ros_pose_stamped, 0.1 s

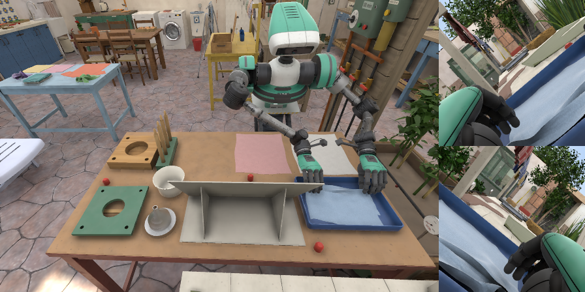R 667 41 32, 54 4 -84, 84 9 54, 24, tips 15 27 124, 21 67 125, 4 66 125, -12 67 121, -27 69 109. L 669 231 33, 53 -9 -84, -82 17 -54, 25, tips 15 -27 124, 21 -67 125, 4 -66 125, -12 -67 122, -27 -69 109. Base. Camera 1206 -295 696, -77 -5 -63, -3 100 -3
right_pose: {position: {x: 0.6666, y: 0.0408, z: 0.0323}, orientation: {x: 0.642, y: 0.714, z: 0.204, w: 0.194}}
right_gripper: {position: 0.0240}
right_thumb: {thumb_x: 0.0147, thumb_y: 0.0274, thumb_z: 0.1241}
right_index: {index_x: 0.0208, index_y: 0.0667, index_z: 0.1253}
right_middle: {middle_x: 0.0040, middle_y: 0.0661, middle_z: 0.1252}
right_ring: {ring_x: -0.0122, ring_y: 0.0665, ring_z: 0.1214}
right_little: {little_x: -0.0274, little_y: 0.0693, little_z: 0.1092}
left_pose: {position: {x: 0.6689, y: 0.2314, z: 0.0325}, orientation: {x: -0.607, y: 0.743, z: -0.214, w: 0.185}}
left_gripper: {position: 0.0248}
left_thumb: {thumb_x: 0.0150, thumb_y: -0.0267, thumb_z: 0.1241}
left_index: {index_x: 0.0211, index_y: -0.0667, index_z: 0.1254}
left_middle: {middle_x: 0.0039, middle_y: -0.0664, middle_z: 0.1253}
left_ring: {ring_x: -0.0124, ring_y: -0.0670, ring_z: 0.1217}
left_little: {little_x: -0.0273, little_y: -0.0687, little_z: 0.1094}
base: {forward: 0.0000, left: 0.0000, turn_left: 0.000}

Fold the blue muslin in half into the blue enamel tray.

right_pose: {position: {x: 0.6646, y: 0.0406, z: 0.0358}, orientation: {x: 0.642, y: 0.714, z: 0.204, w: 0.194}}
right_gripper: {position: 0.0245}
right_thumb: {thumb_x: 0.0150, thumb_y: 0.0276, thumb_z: 0.1244}
right_index: {index_x: 0.0210, index_y: 0.0667, index_z: 0.1260}
right_middle: {middle_x: 0.0044, middle_y: 0.0656, middle_z: 0.1254}
right_ring: {ring_x: -0.0123, ring_y: 0.0668, ring_z: 0.1217}
right_little: {little_x: -0.0272, little_y: 0.0693, little_z: 0.1092}
left_pose: {position: {x: 0.6670, y: 0.2312, z: 0.0360}, orientation: {x: -0.607, y: 0.743, z: -0.214, w: 0.185}}
left_gripper: {position: 0.0249}
left_thumb: {thumb_x: 0.0149, thumb_y: -0.0268, thumb_z: 0.1241}
left_index: {index_x: 0.0211, index_y: -0.0668, index_z: 0.1249}
left_middle: {middle_x: 0.0039, middle_y: -0.0662, middle_z: 0.1254}
left_ring: {ring_x: -0.0124, ring_y: -0.0672, ring_z: 0.1218}
left_little: {little_x: -0.0278, little_y: -0.0680, little_z: 0.1094}
